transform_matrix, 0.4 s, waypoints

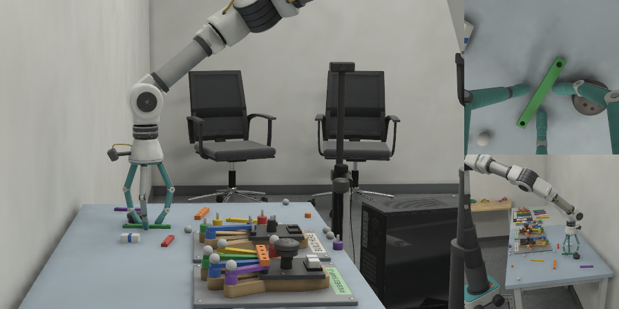R 455 -619 13, -1 0 -100, -64 -77 0, 36, tips 0 -24 199, 21 12 199, -21 12 199. Base. Camera 1352 867 458, -60 -78 -16, -79 61 0
matrix: 0.765 -0.644 -0.006 0.455 -0.644 -0.765 0.001 -0.619 -0.006 0.003 -1.000 0.013; gripper: 0.036; thumb: 0.000 -0.024 0.199; index: 0.021 0.012 0.199; middle: -0.021 0.012 0.199
base: 0.000 0.000 0.000

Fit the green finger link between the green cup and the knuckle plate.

matrix: 0.765 -0.644 -0.005 0.455 -0.644 -0.765 0.000 -0.620 -0.003 0.003 -1.000 0.013; gripper: 0.026; thumb: 0.000 -0.019 0.199; index: 0.016 0.010 0.199; middle: -0.016 0.009 0.199
